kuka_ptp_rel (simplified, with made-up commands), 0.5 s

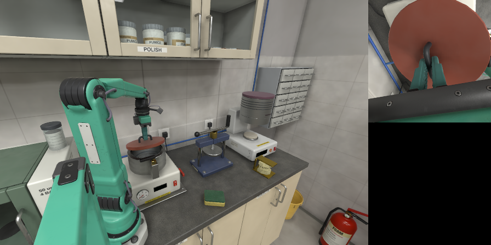R joints -56 -9 114 76 56, 170 253 280, -1 -2 -100, -1 -100 2, 10. Camera 24 -438 625, 44 82 -37, 88 -47 0

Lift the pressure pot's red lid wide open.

PTP_REL {A1 -3.23, A2 4.58, A3 -9.25, A4 4.58, A5 3.35}
GRIP(0.4)
